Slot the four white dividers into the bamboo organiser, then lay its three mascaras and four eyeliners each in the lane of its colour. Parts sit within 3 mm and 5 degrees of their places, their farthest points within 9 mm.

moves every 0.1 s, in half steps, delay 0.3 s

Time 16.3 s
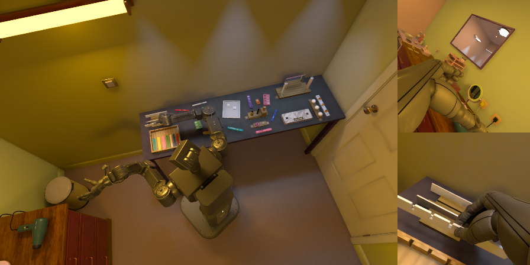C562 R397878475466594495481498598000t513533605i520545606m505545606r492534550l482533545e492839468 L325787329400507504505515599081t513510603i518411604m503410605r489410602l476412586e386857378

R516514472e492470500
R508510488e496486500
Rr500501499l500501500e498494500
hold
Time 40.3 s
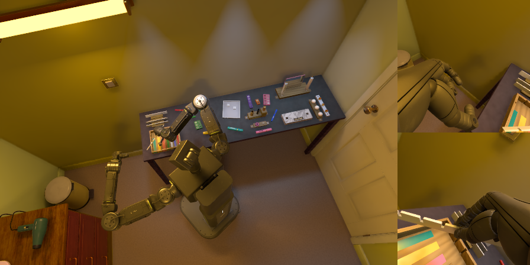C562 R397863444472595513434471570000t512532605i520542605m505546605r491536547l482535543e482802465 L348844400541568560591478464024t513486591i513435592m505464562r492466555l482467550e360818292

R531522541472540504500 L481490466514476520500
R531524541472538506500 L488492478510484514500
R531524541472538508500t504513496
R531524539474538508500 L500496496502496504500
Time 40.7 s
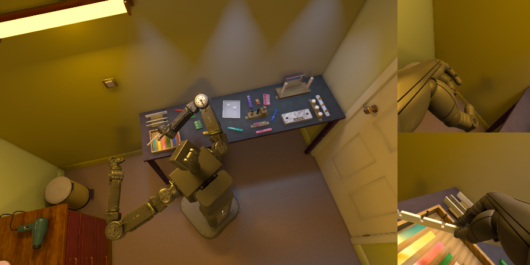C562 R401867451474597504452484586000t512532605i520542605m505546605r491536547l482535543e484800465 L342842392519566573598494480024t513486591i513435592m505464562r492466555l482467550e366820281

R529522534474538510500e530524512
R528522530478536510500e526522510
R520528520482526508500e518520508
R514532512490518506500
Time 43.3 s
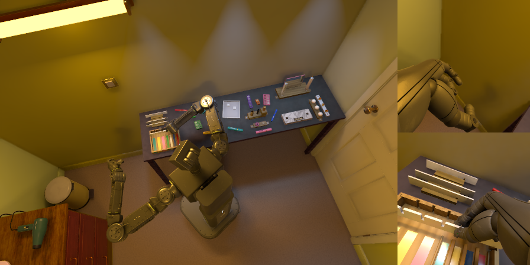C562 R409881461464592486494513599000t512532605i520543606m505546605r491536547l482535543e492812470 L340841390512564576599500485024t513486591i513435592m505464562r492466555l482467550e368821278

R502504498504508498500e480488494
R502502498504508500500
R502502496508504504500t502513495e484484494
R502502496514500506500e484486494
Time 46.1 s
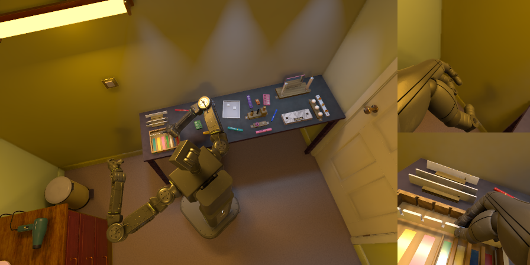C562 R408887460460591495495503600000t512533605i520543606m506545605r491536547l482535543e488814469 L340841390512564576599500485024t513486591i513435592m505464562r492466555l482467550e368821278

R502512500
hold
hold
hold
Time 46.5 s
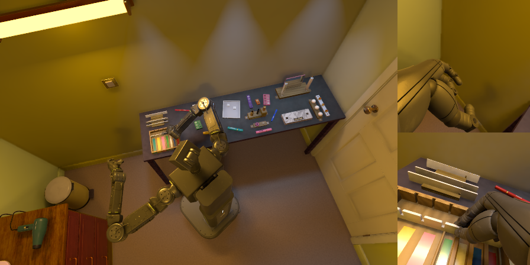C562 R408889460458591497495501600000t512533605i519543606m506545605r491536547l482535543e488816469 L340841390512564576599500485024t513486591i513435592m505464562r492466555l482467550e368821278

R502500500
hold
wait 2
R502498500
hold
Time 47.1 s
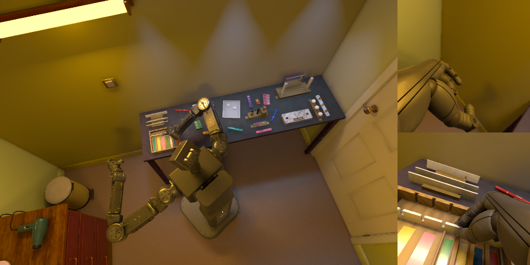C562 R408890460457590498495500600000t512533605i519543606m506545605r491536547l482535543e488817469 L340841390512564576599500485024t513486591i513435592m505464562r492466555l482467550e368821278

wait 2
Rt505523490i499493498
Rt502511496i500496499m499495498
Rt500499500i500501500m500501500
R502500500
Rt500499500i499502501m500502500
Rt500499500i499503501m500502500
Rt500498500i500505501m500504500
Rt501494499i499510499m500506499r500499503l500500502
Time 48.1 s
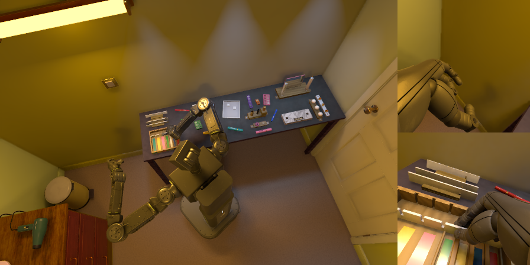C562 R408889460457590498495500600002t511530605i519543606m506546605r491536547l482535543e488817469 L340841390512564576599500485024t513486591i513435592m505464562r492466555l482467550e368821278

Rt501496499i500508499m500504500l501498504
Rt501498500i501506499m499503500r501497504l500499503
Ri501502499r500499505l501498504
Rt500501500i501500500l500499503
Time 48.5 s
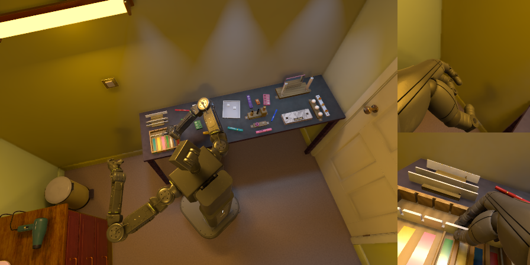C562 R408890460457590498495500600008t512528605i519547607m506550605r491536548l481535543e488817469 L340841390512564576599500485024t513486591i513435592m505464562r492466555l482467550e368821278

hold
R504496500r500500502
R504494500l501500501
R504480500i500499500
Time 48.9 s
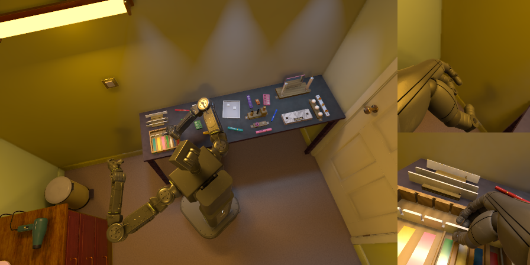C562 R408890460457590498495500600014t512526605i519553605m505553605r491534554l482533549e488817469 L340841390512564576599500485024t513486591i513435592m505464562r492466555l482467550e368821278

R502464500
R496452510500498500500
R488450524500498498500
R471458552500496496500e504472498
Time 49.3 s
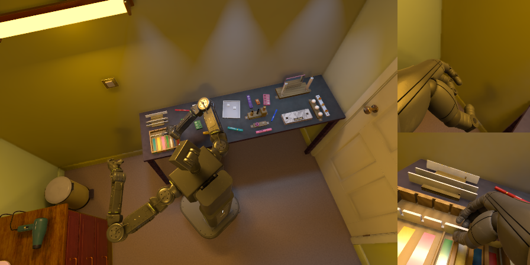C562 R408889460457590498495500600013t512527604i520553606m505553605r491534555l482533550e488816469 L340841390512564576599500485024t513486591i513435592m505464562r492466555l482467550e368821278

R455472579500494496500e492482496
R440482603500490494500e480490494
R432488615502490494500e470498492
R430488621502488494500e454502487
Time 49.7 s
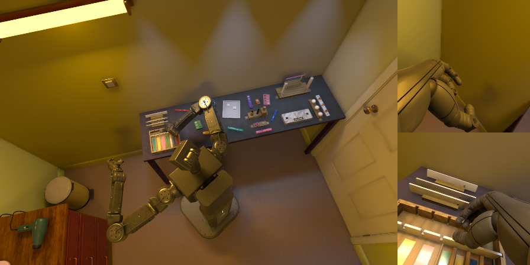C562 R406881464458591497494500600013t512527604i520552606m505553605r491534555l482533550e490812469 L340841390512564576599500485024t513486591i513435592m505464562r492466555l482467550e368821278

R428490623502488494500
R432492619502490494500
R436496611502490496500
R451500589504492496500
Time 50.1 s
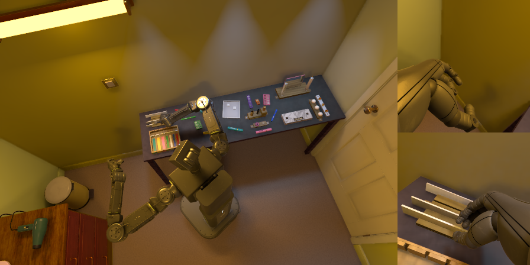C562 R394879483463593495487501599013t512527604i520552606m505553605r491534555l482533550e483811467 L340841390512564576599500485024t513486591i513435592m505464562r492466555l482467550e368821278

R467502561
R483502534
R494500516
hold
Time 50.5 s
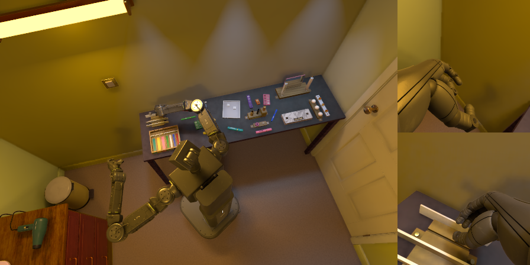C562 R385879499466594493482501598013t512527604i520552606m505553605r491534555l482533550e476815465 L340841390512564576599500485024t513486591i513435592m505464562r492466555l482467550e368821278

hold
hold
R502500500498500500500
R504502502494500500500
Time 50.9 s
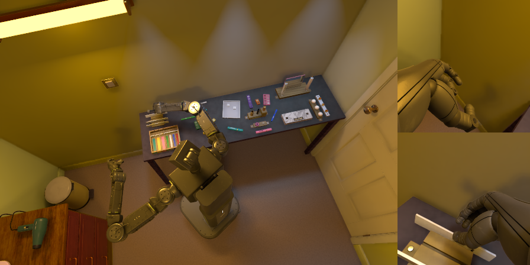C562 R382879503467594494481500598013t512527604i520552606m505553605r491534555l482533550e472818463 L340841390512564576599500485024t513486591i513435592m505464562r492466555l482467550e368821278

R504508506490500500500
R504520508490500500500
R504534506492500500500
R504544502
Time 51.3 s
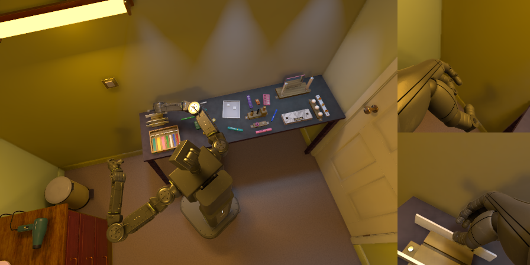C562 R382880504467594492481502598013t512527604i520552606m505553605r491534555l482533550e472819463 L340841390512564576599500485024t513486591i513435592m505464562r492466555l482467550e368821278

R504544500e486526494
R504536498e486516494
R502522500e490514494
R502510500e490508496
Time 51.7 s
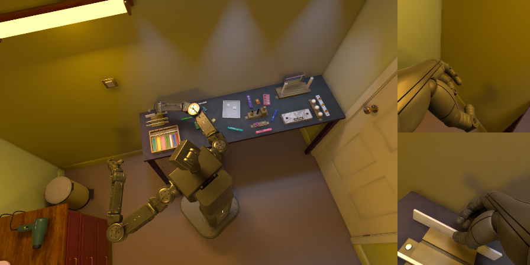C562 R382885505467594488481506598013t512527604i520552606m505553605r491534555l482533550e471822463 L340841390512564576599500485024t513486591i513435592m505464562r492466555l482467550e368821278

hold
hold
R504500498
hold
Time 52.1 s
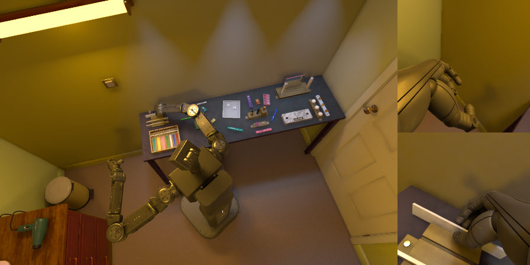C562 R382889505467594488481506598013t512527604i520552606m505553605r491534555l482533550e470824462 L340841390512564576599500485024t513486591i513435592m505464562r492466555l482467550e368821278

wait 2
Rt500504500i500494500m500495500
hold
Rt500504500i500493499m500495500
Rt500504500i500493499m500495500
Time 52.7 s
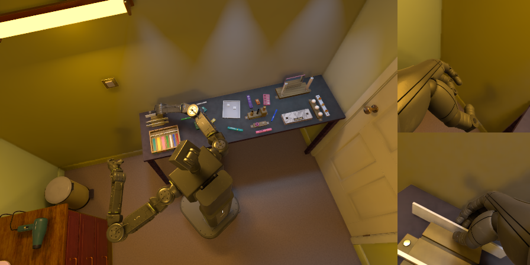C562 R382889505467594488481506598013t512527604i520552606m505553605r491534555l482533550e470824462 L340841390512564576599500485024t513486591i513435592m505464562r492466555l482467550e368821278

Rt500504500m500495500
Rt500499500i500499500m500495500
Rt501504498i499498499m500499499
Rt501510496i499497498m500498498r500500498l500500498
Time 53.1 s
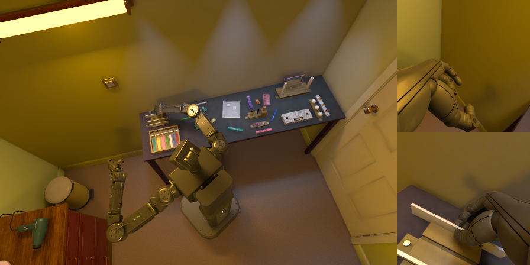C562 R382889505467594488481506598003t512530605i520545605m505547605r491534555l482533550e470824462 L340841390512564576599500485024t513486591i513435592m505464562r492466555l482467550e368821278

Rt501512496i499496498
Rt501510497r500500497
R504496500i499495498m500497498l501500498
R504490500t501508498r500500498
